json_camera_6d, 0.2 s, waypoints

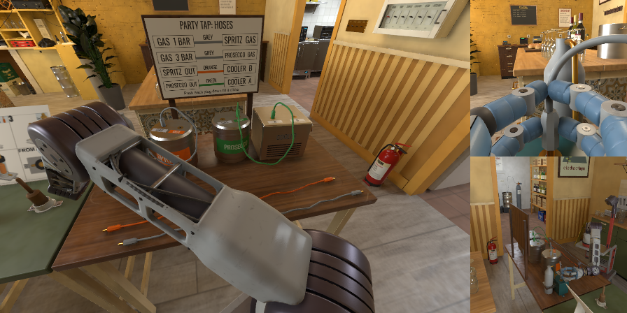R -515 -79 739, -3 -67 74, 100 -2 2, 0, tips 18 -7 148, 18 7 146, -18 14 146, -18 -12 146. Base. Head -35 38. Camera 547, 0 -79 -62
{"arm": {"position": [-0.515, -0.079, 0.739], "rotation": [-0.005, -0.743, -0.669, 0.999, -0.025, 0.020], "gripper": 0.000, "thumb": [0.018, -0.007, 0.148], "index": [0.018, 0.007, 0.146], "middle": [-0.018, 0.014, 0.146], "ring": [-0.018, -0.012, 0.146]}, "base": [0.000, 0.000, 0.000], "head": [-0.605, 0.666]}

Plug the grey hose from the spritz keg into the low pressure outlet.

{"arm": {"position": [-0.515, -0.070, 0.747], "rotation": [-0.005, -0.744, -0.668, 0.999, -0.025, 0.020], "gripper": 0.000, "thumb": [0.018, 0.029, 0.120], "index": [0.018, -0.038, 0.109], "middle": [-0.018, -0.032, 0.112], "ring": [-0.018, 0.033, 0.111]}, "base": [0.000, 0.000, 0.000], "head": [-0.604, 0.666]}
